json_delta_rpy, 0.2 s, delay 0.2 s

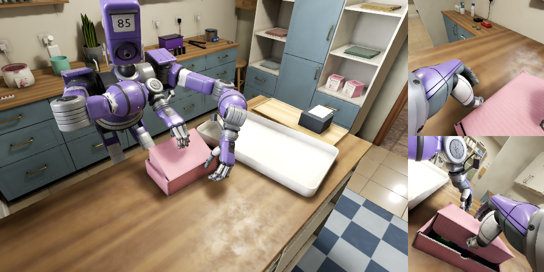R 493 21 124, 28 1 -96, 96 4 28, 56, tips 14 8 124, 21 79 126, 4 79 125, -12 80 121. L 629 57 57, -31 -50 -81, -94 29 18, 37, tips 14 -22 124, 21 -74 125, 4 -75 125, -12 -75 122. Base. Camera 1108 -359 685, -63 50 -60, 61 79 3

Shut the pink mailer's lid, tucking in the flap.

{"right": {"position": {"x": -7.9, "y": 0.2, "z": -10.5}, "rotation": {"roll": -0.1, "pitch": 0.4, "yaw": 0.1}, "grip": 0.35, "thumb": {"thumb_x": 0.3, "thumb_y": 1.4, "thumb_z": 0.3}}, "left": {"grip": 0.48, "thumb": {"thumb_x": 0.0, "thumb_y": 1.1, "thumb_z": 0.2}}}
